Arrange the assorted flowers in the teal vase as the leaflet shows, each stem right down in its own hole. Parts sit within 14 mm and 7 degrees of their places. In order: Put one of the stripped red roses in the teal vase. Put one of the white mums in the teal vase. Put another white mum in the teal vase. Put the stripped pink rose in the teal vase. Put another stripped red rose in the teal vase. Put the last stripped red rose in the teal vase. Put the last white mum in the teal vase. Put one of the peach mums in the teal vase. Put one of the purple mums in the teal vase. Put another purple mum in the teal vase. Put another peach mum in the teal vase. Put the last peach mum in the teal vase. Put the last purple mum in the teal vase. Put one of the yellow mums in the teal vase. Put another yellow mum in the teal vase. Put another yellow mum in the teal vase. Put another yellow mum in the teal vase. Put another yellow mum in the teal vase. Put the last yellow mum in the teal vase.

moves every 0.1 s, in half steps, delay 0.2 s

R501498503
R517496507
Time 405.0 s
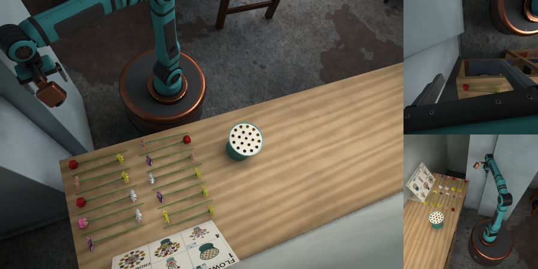C567 R377727384500600500585500552110

R544496514
R582494525497500501500
R619494536496500499500
R644494541
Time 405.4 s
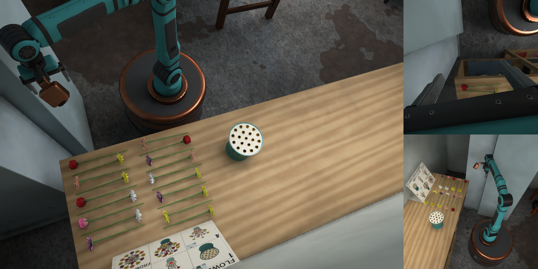C567 R381726385500600500585500552110

R661494546494500498500
R668496546
R671494548494498498500
R673494549494498498500
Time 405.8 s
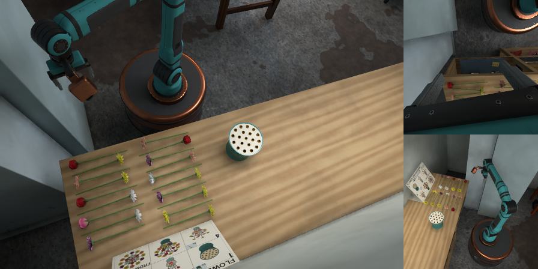C567 R404726391500600498585501552110

R672494551495498497500
R672496551495498497500
R672496551493498495500
R668494548493498495500
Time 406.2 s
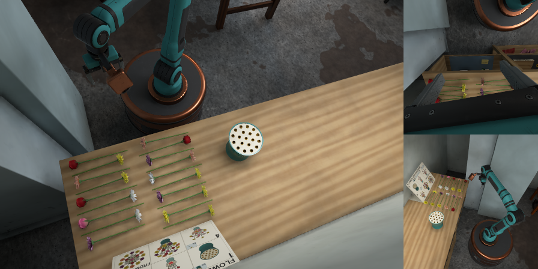C567 R432725399500600495585503553110

R662494547493496495500
R655494544493496495500
R644496541495496494500
R634496539495496494500
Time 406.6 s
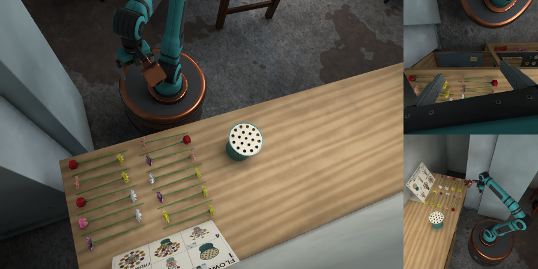C567 R456725405501600492584504554110

R625496538
R619496536495496494500
R615496534
R609496532496496492500
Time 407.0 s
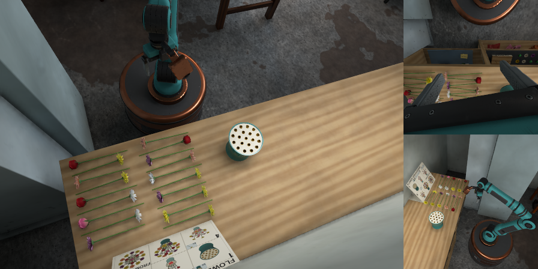C567 R479724412502599490583504556110

R608496531497496493500
R606494530497496493500
R606494530497496493500
R606496530497496493500
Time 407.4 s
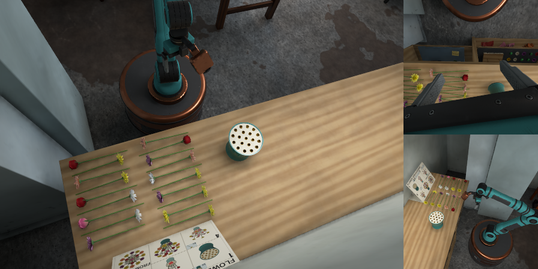C567 R497724417505599487582504557110

R608496531497496493500
R610496530497496493500
R612494531497496493500
R618494533497496493500
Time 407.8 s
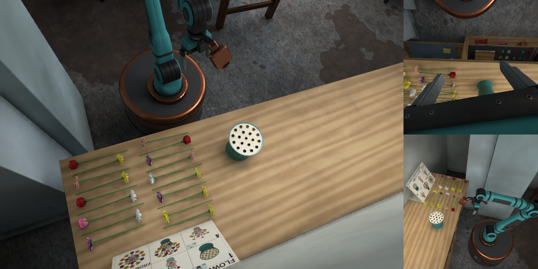C567 R517724423507599485581503559110

R623496537497494493500
R632496538497494493500
R640496541496494492500
R650494543496496492500
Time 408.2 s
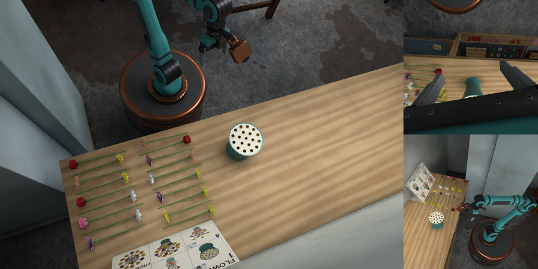C567 R536723428510598483579502561110

R660496547496496492500
R660496547496496492500
R651496546496496492500
R626496539497496493500
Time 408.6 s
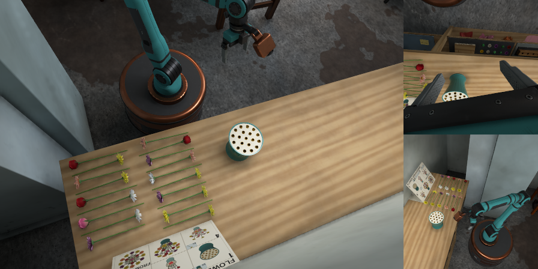C567 R559723435514597481578502563110

R598496531
R566496521498498496500
R535496512
hold
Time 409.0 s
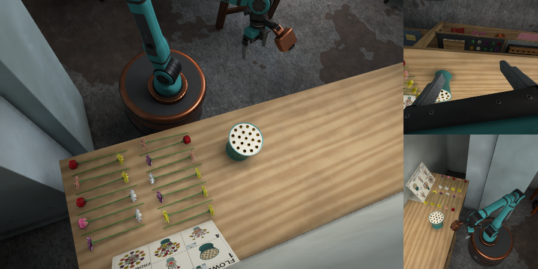C567 R579722441516596479577501564110

hold
hold
hold
hold
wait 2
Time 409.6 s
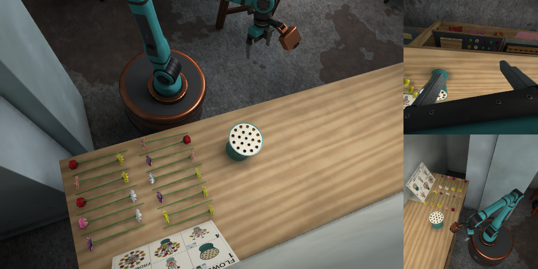C567 R582722442518596479577500564110

R496496502
hold
hold
R499498502
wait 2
B501496500
B503487500
B506475500
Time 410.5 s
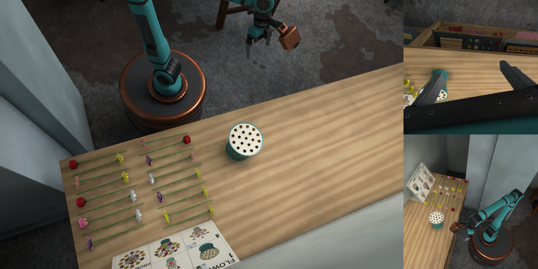C567 R582722442518596479577500564110

B509463500
B511452500
B513445499
B514440499
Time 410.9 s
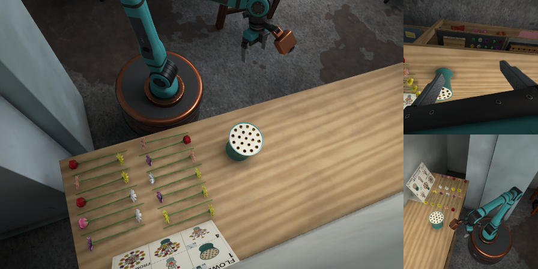C567 R577722437517596478577501564110

B514439500
B514440500
B513444499
B512451499
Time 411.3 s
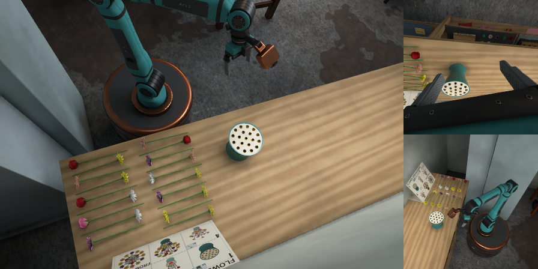C567 R556722416517596479577500564110

B510460500
B507471500
B503484500
hold
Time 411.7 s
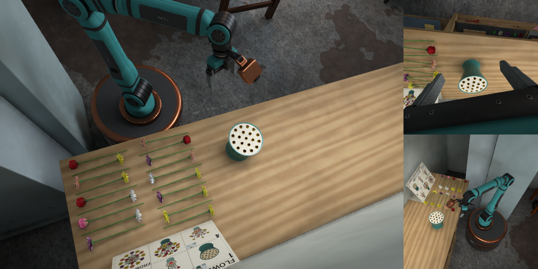C567 R542722401518596479577500564110

hold
hold
hold
R490500490500512500460
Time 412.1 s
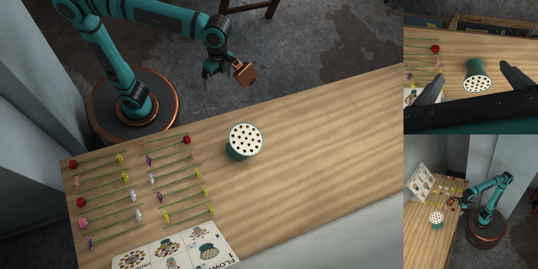C567 R537722398518596479577500564110

R480506479497528501460
R465526459494550501460
R451548444493568503460
R442568433491580503466
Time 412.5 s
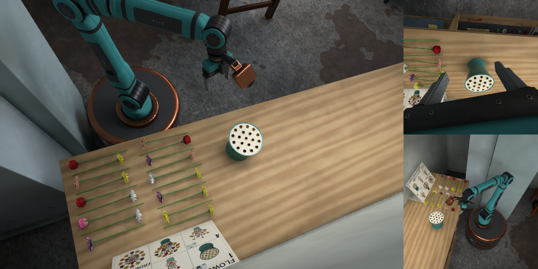C567 R537722397517596478579500562091

R436578427489588505500
R435582426489592505500
R433584424489592505500
R432584426487592505500
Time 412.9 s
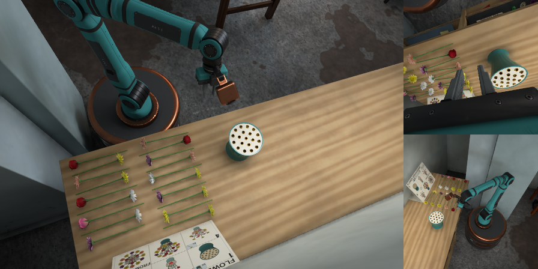C567 R528732386504595470597503522028

R431586428487592505500
R432586429487594505500
R433586432485594507500
R435586433485592507500
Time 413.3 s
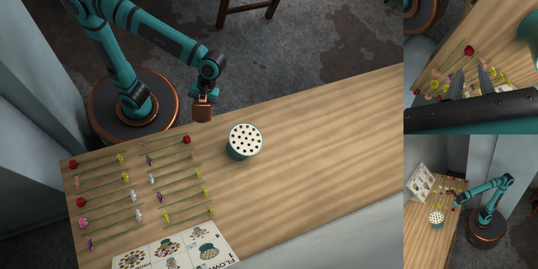C567 R518746374485593467595505470028

R435588436485590507500
R437590440487584505500
R441588445488576506500
R452580457491554506500
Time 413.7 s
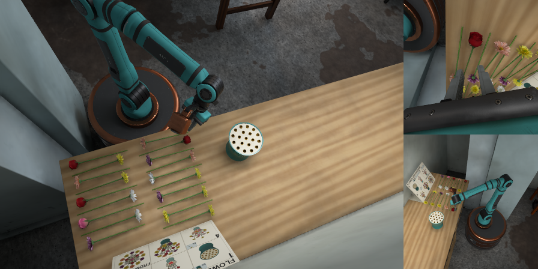C567 R507761363467590474567503426028

R462566471495532504500
R476542486
R486520495499506502500
hold
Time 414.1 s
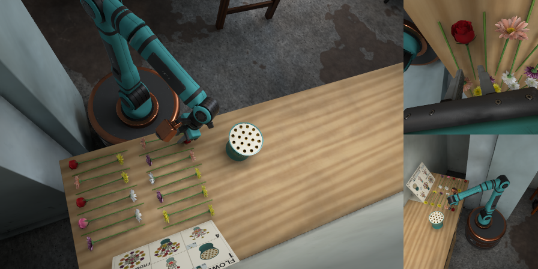C567 R499774355456588482538500407028

hold
hold
hold
R488512496
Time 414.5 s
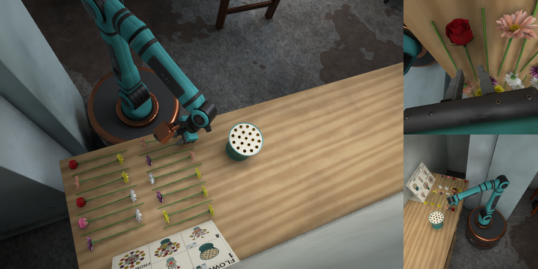C567 R497777354455588483535500406028

R477526494
R465544491
R462554488
R464552489
R471546492
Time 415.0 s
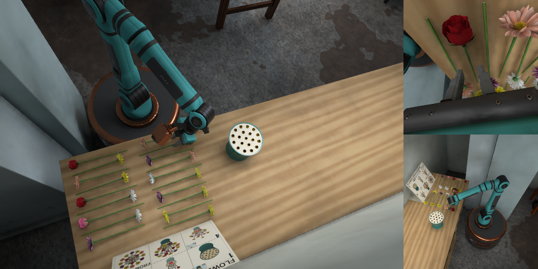C567 R495781353455588483535500406028

R480532494
R488520496
hold
hold
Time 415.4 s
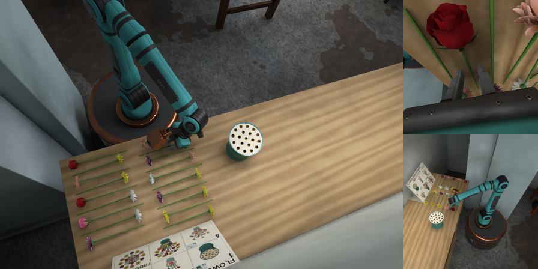C567 R490789351455588483535500406028

hold
hold
R499498502501500498478
hold
hold
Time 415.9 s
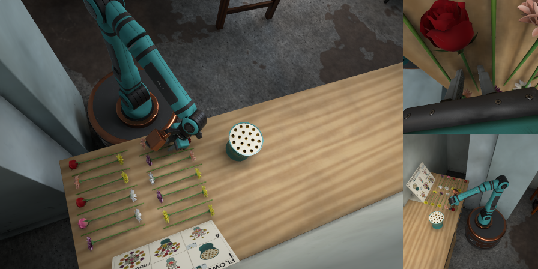C567 R489790351455588483535500406028

hold
hold
hold
R499474502
R499450502
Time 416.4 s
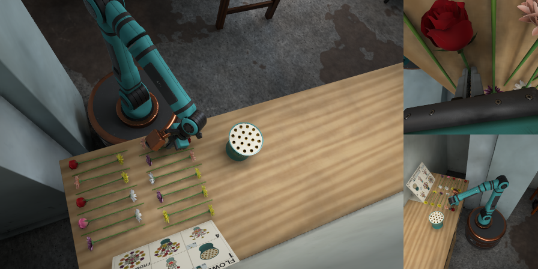C567 R489790351456588484535500406004

R512426504502502497500
R528414505506504492500
R558402508511506484500
R584394509517508475500
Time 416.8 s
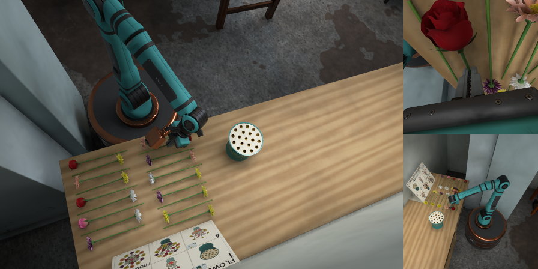C567 R489784351456588484535500406004

R608388506522508464500
R623388498528508456500
R634388488531506448500
R640390480531504444500
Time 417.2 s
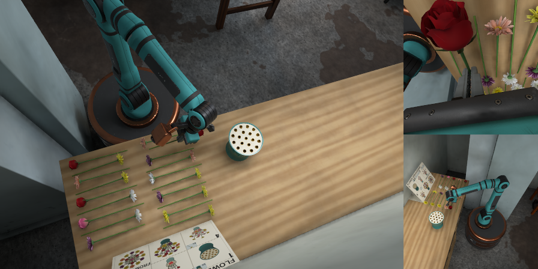C567 R504765352469595495531505405004

R642388474534502441500
R640386470535502439500
R638382466537500440500
R636378465537500440500
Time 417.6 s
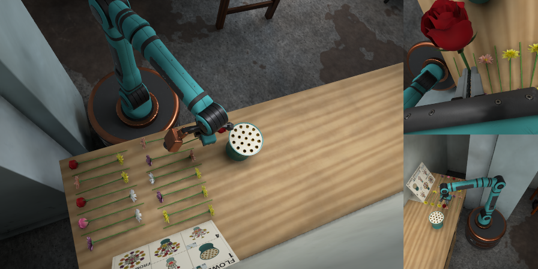C567 R527748349499599513532512406004

R634376464537498440500
R634376464538498439500
R636382465541496434500
R638396466541498431500
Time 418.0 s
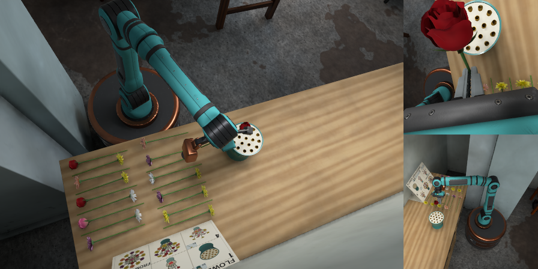C567 R549728343530590532537520409004

R630430473538498431500
R615466482533500438500
R579502494522500454500
R546526500515502471500
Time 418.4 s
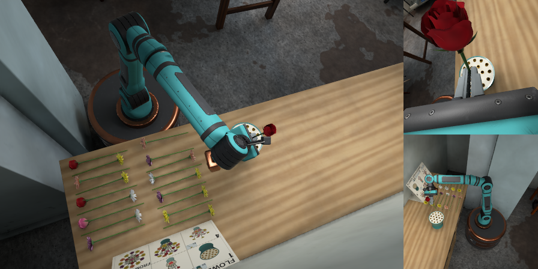C567 R571713338558564550547523415004

R519524504
R505516503
hold
hold
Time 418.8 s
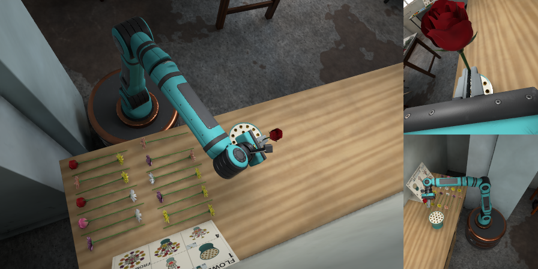C567 R579716338567550554551522417004

hold
hold
R499504502
R499510502498500499500
R498522503
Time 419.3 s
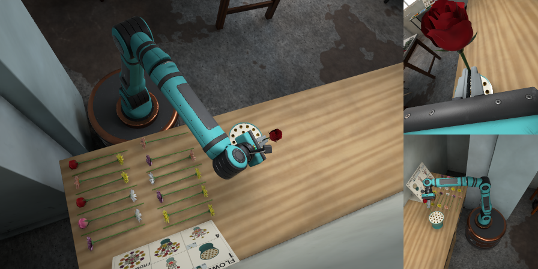C567 R579717338568549554550522417004

R497532508
R494546513
R493558514
R493564514
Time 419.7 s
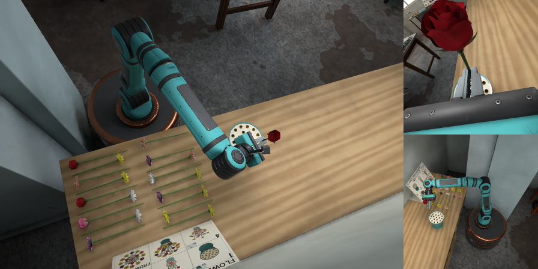C567 R579721339568549554551522416004

R493562514
R494548513
R496530509
R497514505
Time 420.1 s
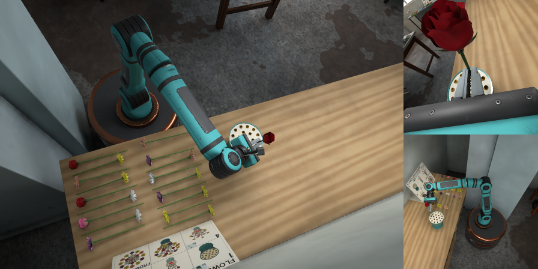C567 R578731341568549554551522416004

R498504503
hold
hold
hold
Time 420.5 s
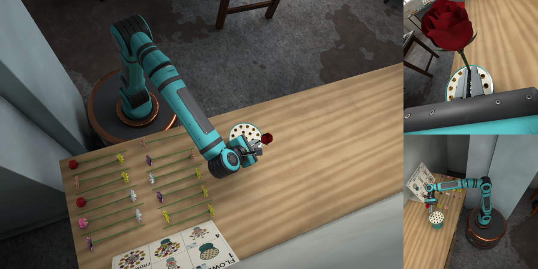C567 R578734341568549554550522416004

R499498502500500500524
hold
hold
hold
hold
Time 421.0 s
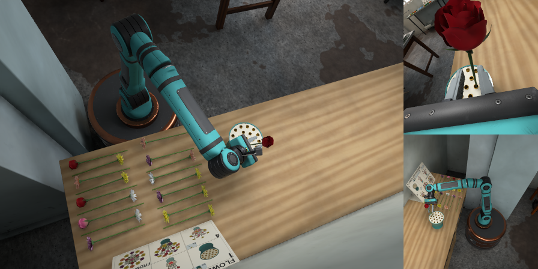C567 R578735341568550554550522416028

hold
R479492488
R457488475498498499500
R430490464490486493500
R414498462476472486500
R406512467463458479500
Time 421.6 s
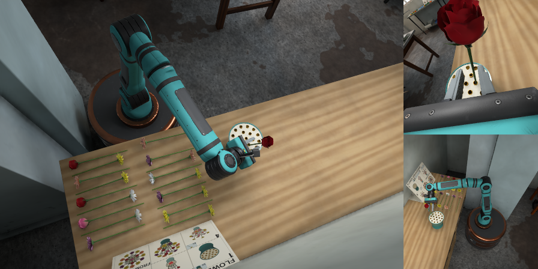C567 R574734339568550554551521417028

R405522476453448473500
R409530481448442469500
R413534486447438468500
R414538487446436470500
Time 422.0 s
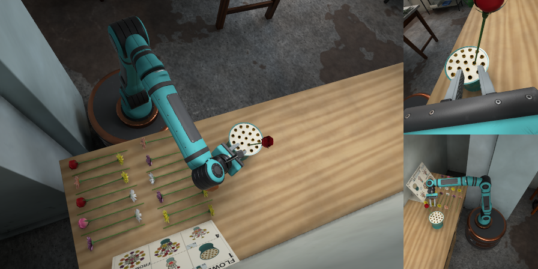C567 R561735334562553558567502426028

R416538488446436470500
R417538486446436470500
R417538486447436468500
R418540485448436469500
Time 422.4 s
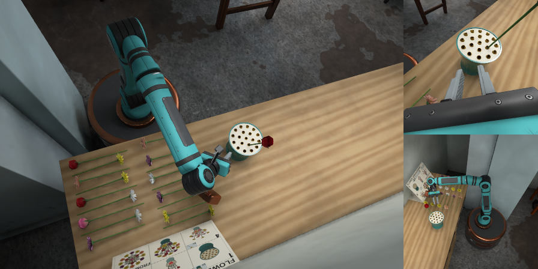C567 R546742331550562561587466463028

R418540485448436469500
R418538485447436471500
R419538483447436471500
R419538483448436469500
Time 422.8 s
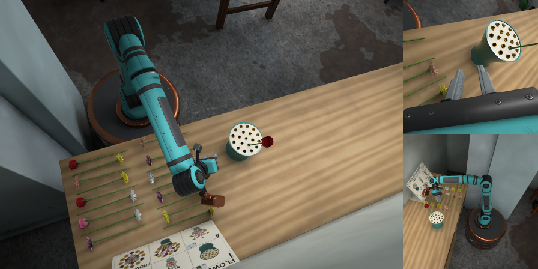C567 R533749328541571557584446508028

R420538481448436469500
R419538483448436469500
R422536483447436471500
R422536483447434471500
